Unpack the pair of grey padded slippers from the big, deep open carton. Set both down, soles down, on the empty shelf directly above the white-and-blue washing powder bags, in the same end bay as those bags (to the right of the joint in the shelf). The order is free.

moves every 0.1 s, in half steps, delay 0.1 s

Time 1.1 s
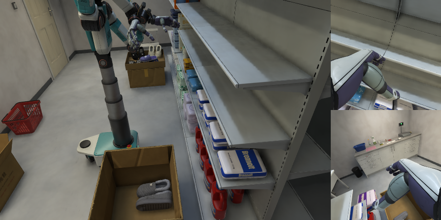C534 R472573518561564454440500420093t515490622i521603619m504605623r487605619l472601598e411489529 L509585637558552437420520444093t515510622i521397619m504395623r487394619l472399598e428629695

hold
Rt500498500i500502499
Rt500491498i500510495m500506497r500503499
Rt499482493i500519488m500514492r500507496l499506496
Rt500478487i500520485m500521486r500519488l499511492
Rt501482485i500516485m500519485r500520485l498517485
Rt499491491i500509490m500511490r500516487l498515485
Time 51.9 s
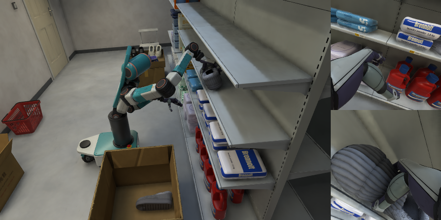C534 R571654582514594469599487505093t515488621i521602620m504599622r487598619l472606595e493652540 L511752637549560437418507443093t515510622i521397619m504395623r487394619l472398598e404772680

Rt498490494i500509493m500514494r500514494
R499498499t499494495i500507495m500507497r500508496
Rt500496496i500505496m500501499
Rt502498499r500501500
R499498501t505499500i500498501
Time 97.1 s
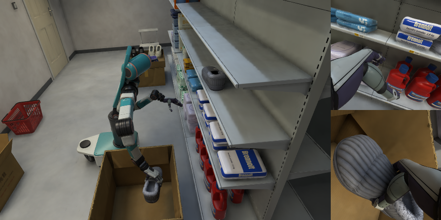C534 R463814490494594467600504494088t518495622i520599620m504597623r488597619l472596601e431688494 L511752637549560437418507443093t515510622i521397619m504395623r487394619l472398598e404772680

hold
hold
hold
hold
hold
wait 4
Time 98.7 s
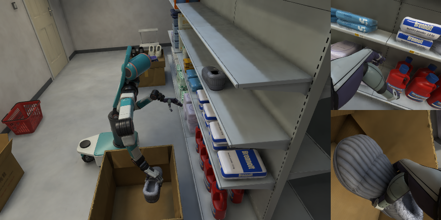C534 R463814490495594467600504494088t518495622i520599620m504597623r488597619l472596601e432688494 L511752637549560437418507443093t515510622i521397619m504395623r487394619l472398598e404772680

R499494499
R506476497501500501500 L500500500
R513454495503498500500
R521436495504498498500
R524426495506498497500e493432507
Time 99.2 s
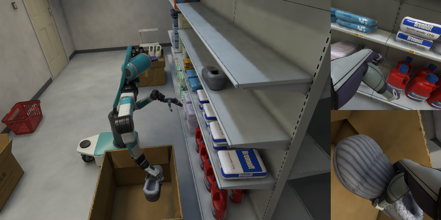C534 R465807489495595468600504495088t518495622i520599620m504597623r488597619l472596601e432682494 L512752637549560437418507443093t515510622i521397619m504395623r487394619l472398598e404772680

R529414492504498496500
R531404490505498494500
R532400489505498494500
R535400489504498496500
R536400490504496496500e470422530
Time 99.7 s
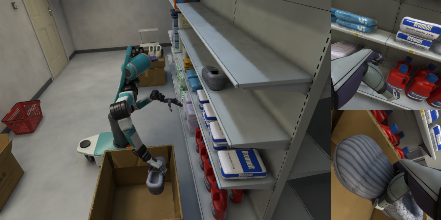C534 R473783487499596472600500496088t518495622i520599620m504597623r488597619l472596601e429660498 L511752636548560437418507443093t515510622i521397619m504395623r487394619l472398598e404772680

R538400489504496493500 L500498500
R536400487504496493500
R536402487503494494500
R536402487501494493500
R536402487501494490500
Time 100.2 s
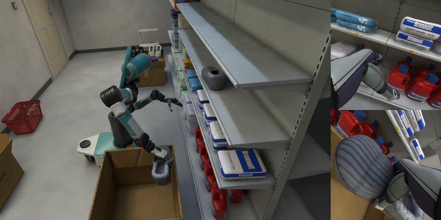C534 R484756484506597475600494501088t518495622i520599620m504597623r488597619l472596601e419642506 L512752637549560437418507443093t515510622i521397619m504395623r487394619l472398598e404772680

R536402484500494489500
R537402483498494490500
R539404484497492489500e429540500
R540404483497492486500
R542404484497492486500
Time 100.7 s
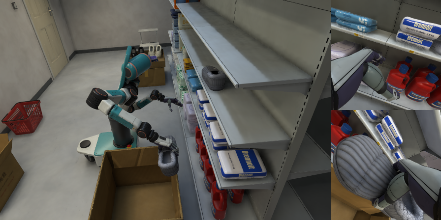C534 R495729479517595475598484508088t518495622i520599620m504597623r488597619l472596601e397646509 L511752637549560437418507443093t515510622i521397619m504395623r487394619l472398598e404772680

R545406484494490486500
R546408483491488483500
R545410481491488483500
R546410483489488482500e512528484
R549408485489488482500e521524484
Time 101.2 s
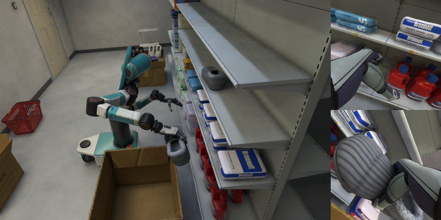C534 R508704474533590471594471519088t518495622i520599620m504597623r488597619l472596601e392657506 L512752637548560437418506443093t515510622i521397619m504395623r487394619l472398598e404772680

R549410488489490482500e528520482
R551410492492492482500e533516482 L500498500
R551410498494494483500e539506484 L500498500
R554414503494496486500e543498488 L500500500
R556414513497498486500e546490491
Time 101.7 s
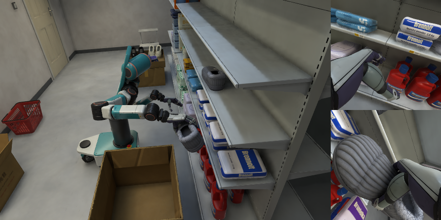C534 R523679472549581468586459529088t518495622i520599620m504597623r488597619l472596601e401661501 L511752637549560437418507443093t515510622i521397619m504395623r487394619l472398598e404772680

R558416523498500487500
R558420534501504490500
R559426546505508491500
R559432557508512494500e545424528
R561436561510514498500l500498501e549404545
